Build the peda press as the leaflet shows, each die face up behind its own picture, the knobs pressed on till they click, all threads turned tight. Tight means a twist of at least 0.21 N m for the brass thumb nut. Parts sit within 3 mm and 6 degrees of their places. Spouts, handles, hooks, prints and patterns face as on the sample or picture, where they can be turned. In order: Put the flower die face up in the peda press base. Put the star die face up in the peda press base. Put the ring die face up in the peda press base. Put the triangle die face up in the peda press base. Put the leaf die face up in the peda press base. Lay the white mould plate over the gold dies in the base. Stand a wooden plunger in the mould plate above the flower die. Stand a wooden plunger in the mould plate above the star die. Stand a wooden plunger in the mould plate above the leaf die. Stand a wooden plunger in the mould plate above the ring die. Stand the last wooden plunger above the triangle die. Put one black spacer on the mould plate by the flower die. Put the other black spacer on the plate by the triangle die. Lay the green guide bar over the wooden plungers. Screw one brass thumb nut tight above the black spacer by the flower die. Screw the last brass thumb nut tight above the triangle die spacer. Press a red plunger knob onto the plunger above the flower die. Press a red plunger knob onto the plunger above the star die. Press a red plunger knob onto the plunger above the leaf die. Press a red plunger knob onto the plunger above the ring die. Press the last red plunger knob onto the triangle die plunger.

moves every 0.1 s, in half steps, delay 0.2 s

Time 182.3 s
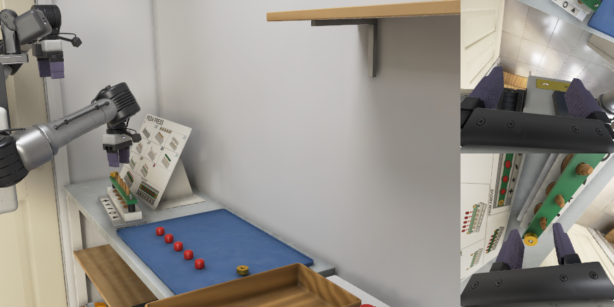C512 R406611720500600500460501408046e426546643 L363532691500600500560500420094e310518745

R563492408498460502500
R563498406500460500500
R561500406500460500500
R561502406498460500500e549498407
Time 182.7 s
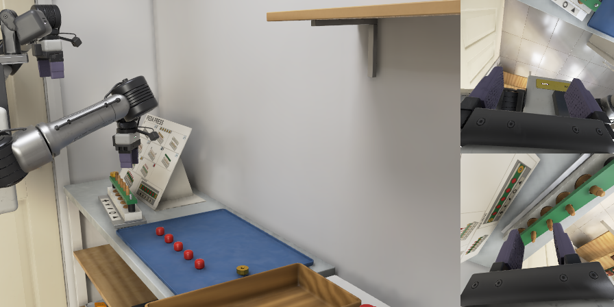C512 R419608701500600501488501401046e441543624 L363532691500600500560500420094e310517745

R563504408498462500500e543500407
R563508408498462500500e539506405
R561510406498462500500e535512402
R561510408500460500500e529516402
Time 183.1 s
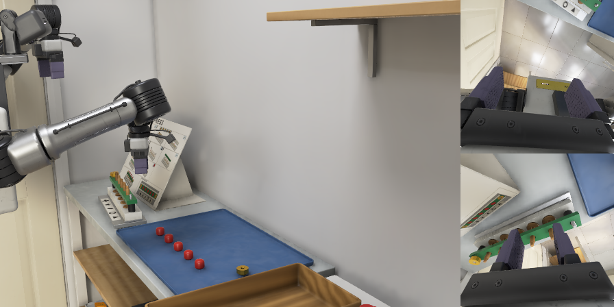C512 R432609681500600500517500401046e450543604 L363532691500600500560500420094e310517745

R561510408500460500500e523516399
R561512408498462500500e517518399
R561514408498462500500e511518405
R561516408498462500500e505520404
